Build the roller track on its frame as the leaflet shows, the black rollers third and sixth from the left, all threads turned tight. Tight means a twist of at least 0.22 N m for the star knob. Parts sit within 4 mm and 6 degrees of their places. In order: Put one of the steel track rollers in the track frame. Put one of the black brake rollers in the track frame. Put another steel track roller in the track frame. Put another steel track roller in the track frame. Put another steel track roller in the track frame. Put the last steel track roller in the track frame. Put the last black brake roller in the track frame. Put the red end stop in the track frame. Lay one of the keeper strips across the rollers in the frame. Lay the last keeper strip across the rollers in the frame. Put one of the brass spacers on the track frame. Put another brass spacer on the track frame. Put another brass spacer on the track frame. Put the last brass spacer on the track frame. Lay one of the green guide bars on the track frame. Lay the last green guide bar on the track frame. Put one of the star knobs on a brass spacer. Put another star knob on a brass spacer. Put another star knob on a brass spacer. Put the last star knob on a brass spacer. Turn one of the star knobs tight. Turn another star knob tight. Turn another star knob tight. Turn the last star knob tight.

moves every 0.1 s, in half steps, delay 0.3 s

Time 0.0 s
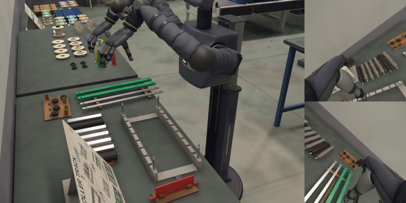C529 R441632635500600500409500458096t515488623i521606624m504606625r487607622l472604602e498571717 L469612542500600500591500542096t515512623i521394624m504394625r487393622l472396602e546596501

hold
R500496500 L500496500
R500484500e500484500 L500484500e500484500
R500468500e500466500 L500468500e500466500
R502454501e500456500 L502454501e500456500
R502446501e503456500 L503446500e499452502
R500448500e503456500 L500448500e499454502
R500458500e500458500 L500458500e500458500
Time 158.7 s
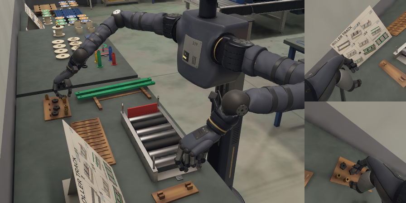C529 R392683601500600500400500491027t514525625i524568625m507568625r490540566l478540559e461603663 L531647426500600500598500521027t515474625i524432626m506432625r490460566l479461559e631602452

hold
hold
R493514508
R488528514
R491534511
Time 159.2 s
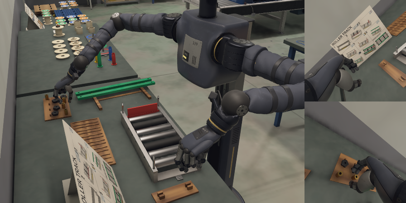C529 R391689602500600500400500491027t514525625i524568625m507568625r490540566l478540559e460605662 L531647426500600500598500521027t515474625i524432626m506432625r490460566l479461559e631601452

R496532505
R503526503
hold
Rm500504504
Rm500505504
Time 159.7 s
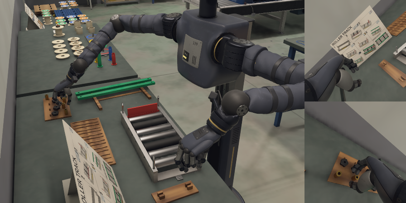C529 R389694604499600500400499491026t514525625i524568625m506565623r490540566l478540559e460608661 L531647426500600500598500521027t515474625i524432626m506432625r490460566l479461559e631601452

Rt501505500i500495500m500502504
Rt501506500m500501503
Rt500506500i499494500m500500503
Rt500506500i499494500m500500503
Rt500505500i500494500m500500503
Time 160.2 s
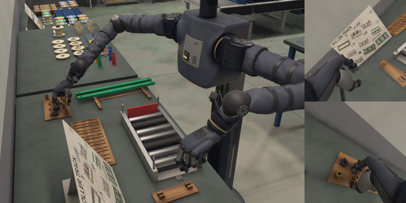C529 R389694604498600500400498491025t515526625i524567625m506565622r490540566l478540559e460608660 L531647425500600500598500521027t515474625i524432626m506432625r490460566l479461559e631601452

R507522504t500505500i500494500m500500503
Rt500505500i500494500
Rt500505500i500494500m500500503
Rt500505500i500495500
Rt500502499i500498499m500504502
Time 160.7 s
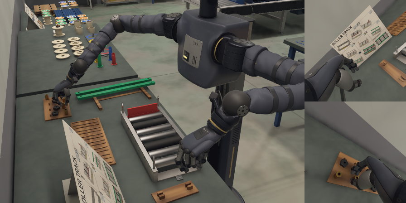C529 R388694604498600500400498491010t515535625i524557626m506563623r490540566l478540559e460608660 L531647425500600500598500521027t515474625i524432626m506432625r490460566l479461559e631601452

R507518504t500506498i499496499m500500502r500500499l501500499
R507496504t501509497i499495498m500498501r500500497l501500497
R507462504
R506414500t501503499i499497499m500500501r500500497e511464523
R514380491498498499500r500500497l500500498e516454530
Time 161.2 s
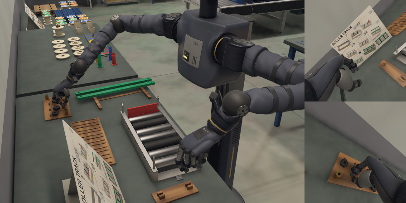C529 R389694604498600500400498491001t515542624i524551626m506564623r490540565l479540559e460608661 L531647425500600500598500521027t515474625i524432626m506432625r490460566l479461559e631601452

R542382470498488499500i499497499l500500498e520462528
R569404449500480500500r500501498l500501498e520472526
R589442432501474498500e509482511
R604478424501470498500e502494501
R611496416501468498500e495496496
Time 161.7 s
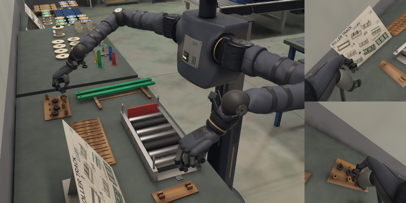C529 R393672601500600500401500487000t515543624i524551626m506563625r490540561l479540555e464600667 L531647426500600500598500521027t515474625i524432626m506432625r490460566l479461559e631602452

R613500416498468499500e488496484
R613500416498466499500l500500501
R612500417501466498500
R612502417501468498500
R611500416498468499500e465498437
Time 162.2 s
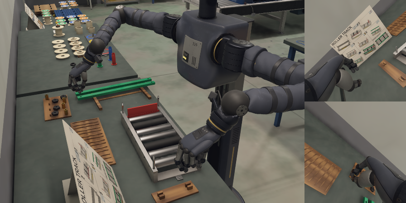C529 R421664581499600500408499461000t515543624i524551626m506563625r490541560l479541554e464597667 L531647426500600500598500521027t515474625i524432626m506432625r490460566l479461559e631602452

R611500416498468499500e461494429
R611500416500468500500e460500412
R612502417501468498500e462500398
R612502417498468499500e469506390
R611500416498468499500e475506383
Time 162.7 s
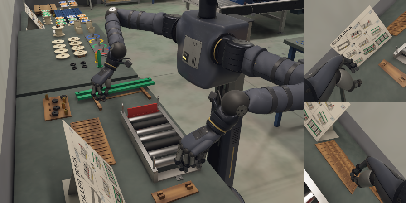C529 R451664558499600500424500435000t515543624i524551626m506563625r490541560l478541555e455597652 L531647426500600500598500521027t515474625i524432626m506432625r490460566l479461559e631602452

R612500417500468500500e483506374
R612498417500468500500e495508366
R612500417500468500500e508508369 Le497500500
R612500417498468499500e518510370
R611500419498468499500e530510375
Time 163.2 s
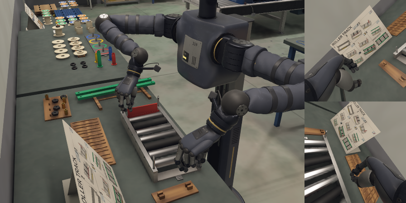C529 R482664536499600500447500415000t515543624i524551626m506563625r490541560l478541555e448598620 L531647426500600500598500521027t515474625i524432626m506432625r490460566l479461559e631602452

R611498419500468500500e540504378
R611500419500468500500e549508386
R612500417498468499500e558538397
R611500419498468499500e562580414
R604500424498468499500e570606429
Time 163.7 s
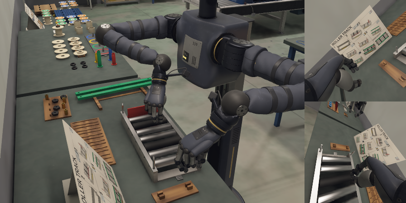C529 R513664514499600501475500403000t515543624i524551626m506563625r490541560l478541555e455600585 L531647426500600500598500521027t515474625i524432626m506432625r490460566l479461559e631602452

R592502432498472499500e573604444
R563510452498482499500e562586466
R535518472497490500500e542564486
R512516489e518534497
Re504512501
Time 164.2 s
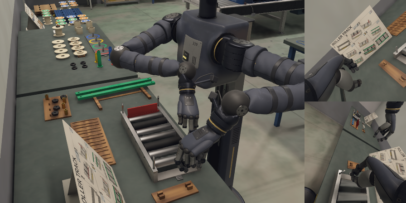C529 R542664492500600501504501400000t515543624i524551626m506563625r490541560l478541555e473619562 L531647425500600500598500521027t515474625i524432626m506432625r490460566l479461559e631602452

hold
R499500502500500500500
R497500503
R481500515500508500500t500498500i500502500m500501500r500500502l501499501
R460500531500520500500t500489501i501509500m500503500r500500503l500500502
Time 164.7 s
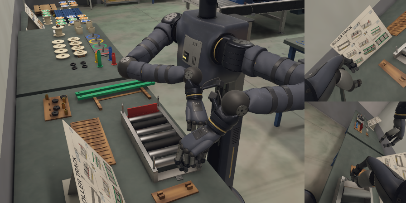C529 R547667489500600500508500400000t515543624i524551626m506563625r490541560l478541555e478628560 L531647426500600500598500521027t515474625i524432626m506432625r490460566l479461559e631602452

R431500551500532500500t500484501i501513500m500505501r500500504l500500503
R408500568500542500500t500486501i500515500l500500502
R397502578500548500500
R395502581500550500500r500500502l500499501e449506583
R392502581503550500500e453504587
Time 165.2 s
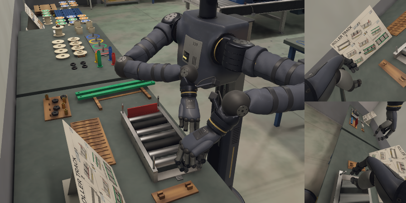C529 R538667495500600500495500400013t515534624i524558625m506566625r490541563l478540557e473629566 L531647425500600500598500521027t515474625i524432626m506432625r490460566l479461559e631602452

R392500581503550500500r500499501e459502589
R392502581502552501500l501500501e465502592
R392502581502552501500e471498594
R393502582502550501500e475496598
R393502582502550501500e482494599
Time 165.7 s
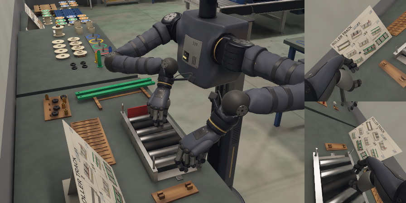C529 R510667516501600500451500413027t515526625i524568625m506568626r490541566l478539559e460632589 L531647425500600500598500521027t515474625i524432626m506432625r490460566l479461559e631602452

R393500579502552501500e488492596
R393500579502550501500e495488594
R392502581500550500500e502486595
R392502581500550500500e506484590
R395502581503550500500e508482579
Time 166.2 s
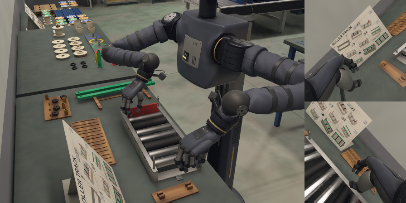C529 R481668538500600499416500445027t515526625i524568625m506568626r490540566l479539560e453631616 L531647426500600500598500521027t515474625i524432626m506432625r490460566l479461559e631602452

R395500581502550501500e512482571
R393500579500550500500e514482566
R393500579500550500500e514480554
R393500579502550501500
R393500579502550501500
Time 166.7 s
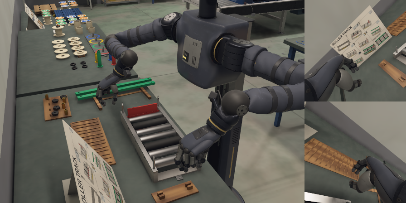C529 R451668560500600500401500490027t515526625i524568625m506568626r490540566l479539560e455626640 L531647426500600500598500521027t515474625i524432626m506432625r490460566l479461559e631602452

R396502579500550500500
R396500579502550501500
R393500579502550501500e499486507
R393502579500550503500e494488495
R396512576500550503500e492496485
